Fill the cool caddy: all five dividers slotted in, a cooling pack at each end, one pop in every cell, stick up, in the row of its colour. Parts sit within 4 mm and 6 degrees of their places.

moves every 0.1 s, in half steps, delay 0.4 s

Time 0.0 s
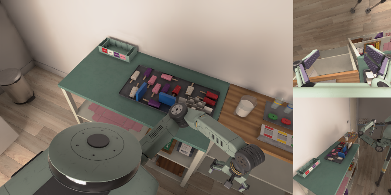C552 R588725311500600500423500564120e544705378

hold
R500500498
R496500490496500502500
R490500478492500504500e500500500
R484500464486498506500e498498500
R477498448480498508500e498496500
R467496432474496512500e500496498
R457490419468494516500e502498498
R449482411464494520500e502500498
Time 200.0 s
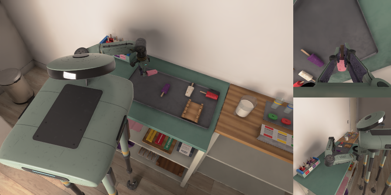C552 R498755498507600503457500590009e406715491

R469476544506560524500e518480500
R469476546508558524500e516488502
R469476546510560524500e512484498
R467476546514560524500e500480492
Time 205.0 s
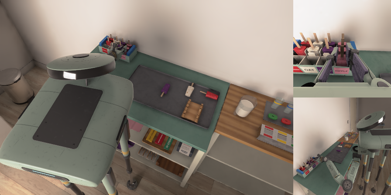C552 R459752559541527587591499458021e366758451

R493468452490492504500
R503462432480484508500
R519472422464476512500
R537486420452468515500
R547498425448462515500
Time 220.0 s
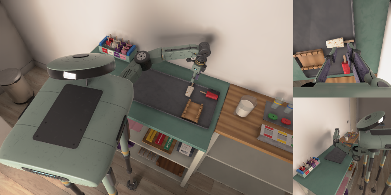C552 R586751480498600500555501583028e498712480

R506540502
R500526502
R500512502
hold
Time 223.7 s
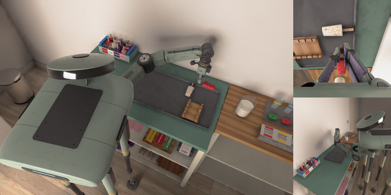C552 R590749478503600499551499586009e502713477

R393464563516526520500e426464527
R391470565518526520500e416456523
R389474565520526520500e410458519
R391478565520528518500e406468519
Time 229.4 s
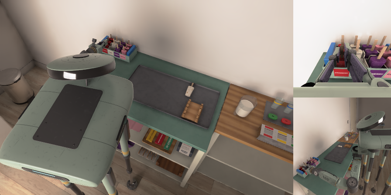C552 R422752578542517589591500458014e359742440

R490480480e492452480
R492470468498500502500e492450474
R504470462496502502507e492458470
R529480456490502506500
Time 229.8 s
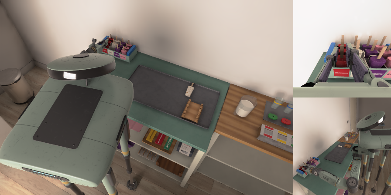C552 R422752577542517589591500458021e359742440

R559486455484500508500
R591494449476500512500
R609504447472500514500
R617506445470500514500
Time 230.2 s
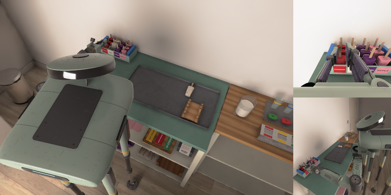C552 R421747570542519589590500457023e357733435

R613506447472500514500
R613504445472502514500
R617506443470502514500
R615506445470500514500e563442581
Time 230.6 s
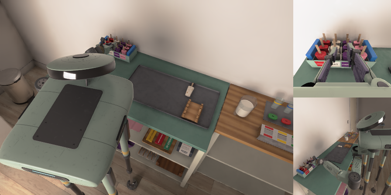C552 R441746559539538584591500458028e358726437

R615506445470500514500e571468593
R615504445472500514500e577492601
R617504445470500514500e591496603
R613506447470500514500e603504599
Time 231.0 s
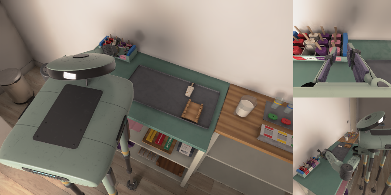C552 R466747548534559573590500457028e367710451

R617504443470502514500e617500593
R617504443472500514500e627504586
R613504445472500514500e629498568
R617504443470500514500e637490554
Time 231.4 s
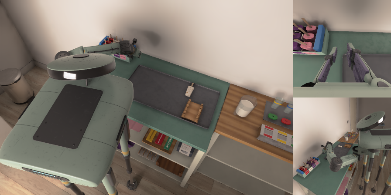C552 R490748536527576558591500458028e384706471

R615504445472500514500e638486538
R615504443472500514500e640490526
R615504443472500514500e642498516
R617504443472500512500e644504506
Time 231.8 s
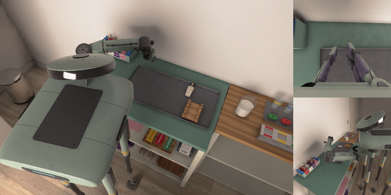C552 R515749524519590540590500457028e410706490

R617502443472502512500e646510494
R613502443472502512500e644514482
R615504443472500514500e648516466
R613504445474500512500e647512450
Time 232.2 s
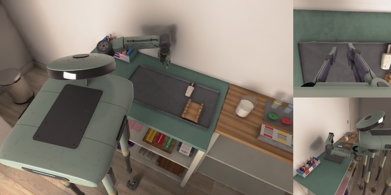C552 R540750512509598520591500458028e441704496

R611504447474500512500e649518432
R597510455476500510500e635526426
R585522459480500508500
R558536473488500506500
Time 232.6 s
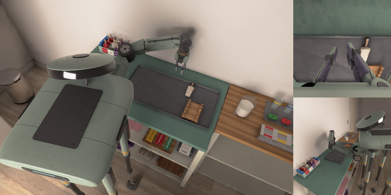C552 R564750500499600498590500457028e473707492

R530548486494500502500
R510546500
R502532502
R500516500
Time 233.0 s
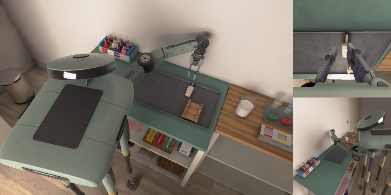C552 R583754490491598481590500457028e502712476

hold
R500500502
hold
hold
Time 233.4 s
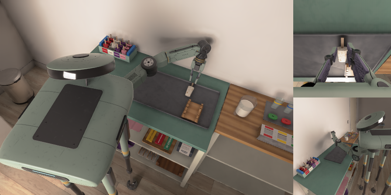C552 R586762489490597479590500457028e507718474

hold
R502512500
R504526498500498502490
R502540498
R502546498
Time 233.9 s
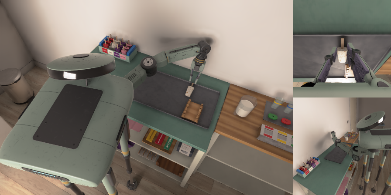C552 R586762489491597480590500457028e507718474

R500538500
R500520502e496504504
R500508502
R500502500
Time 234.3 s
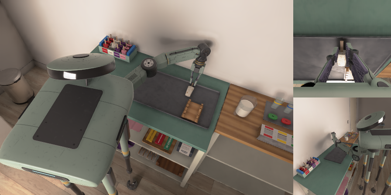C552 R586770489490597480591500458018e507722475

hold
R500500500500500500489
hold
hold
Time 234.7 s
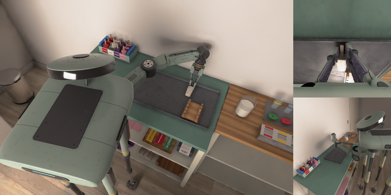C552 R586773489490597479591500458018e506723476

hold
hold
hold
R500500500500500500497
hold
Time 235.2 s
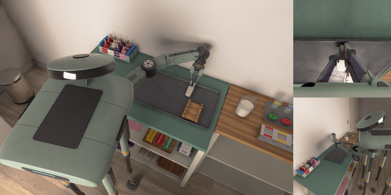C552 R586773489490597479591500458010e506723476

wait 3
R500486500
R496470502
R484446508504500498500
R468432518508500496500
R440438535516500492500e413448555
R413454549522500488500e375448572
